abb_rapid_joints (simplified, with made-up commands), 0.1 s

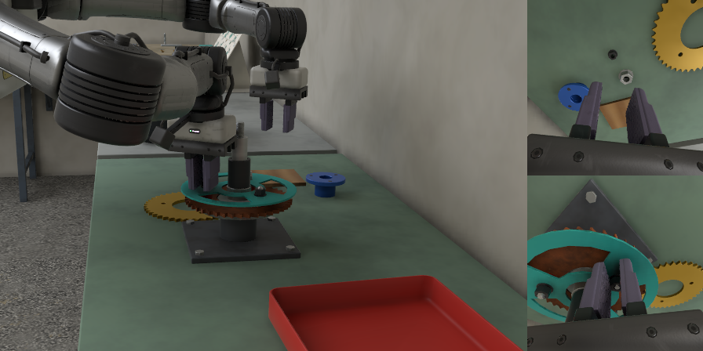R joints 74 47 -89 126 74 -84 12, 401 -159 111, 3 7 -100, -92 38 0, 14. L joints 86 22 -91 92 86 -87 -41, 534 45 161, 0 0 -100, -92 38 0, 30. Torso joints 371. Base. Camera 419 -1238 418, 7 96 -27, 100 -6 3
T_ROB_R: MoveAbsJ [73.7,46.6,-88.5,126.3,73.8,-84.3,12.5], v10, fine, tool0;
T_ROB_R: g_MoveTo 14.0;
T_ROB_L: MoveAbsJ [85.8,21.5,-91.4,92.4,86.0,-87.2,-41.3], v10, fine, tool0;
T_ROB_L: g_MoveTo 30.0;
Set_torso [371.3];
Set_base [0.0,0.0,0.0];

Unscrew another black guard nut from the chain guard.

T_ROB_R: g_MoveTo 29.0;
Set_base [0.0,0.2,0.0];
